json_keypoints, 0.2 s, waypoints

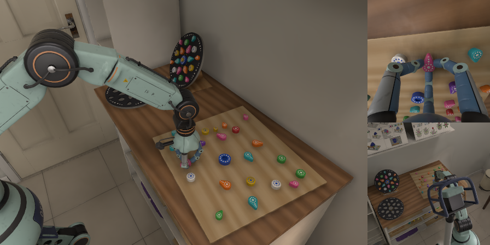R 549 -170 29, 0 0 -100, 70 72 0, 21, tips 0 -19 145, 16 10 145, -15 9 145. Base. Camera 241 -664 721, 39 64 -66, 83 -56 -5
{"arm": {"points": [549.3, -169.7, 148.8, 535.0, -184.3, 28.8, 563.6, -154.9, 28.8], "thumb": [0.0, -18.9, 145.0], "index": [16.3, 9.7, 145.2], "middle": [-15.2, 8.9, 144.7]}, "base": [0.0, 0.0, 0.000]}

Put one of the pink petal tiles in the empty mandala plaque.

{"arm": {"points": [549.3, -169.7, 152.8, 540.0, -179.1, 32.8, 558.5, -160.1, 32.8], "thumb": [0.0, 1.0, 134.1], "index": [-9.7, -6.2, 127.2], "middle": [8.0, -4.7, 129.8]}}
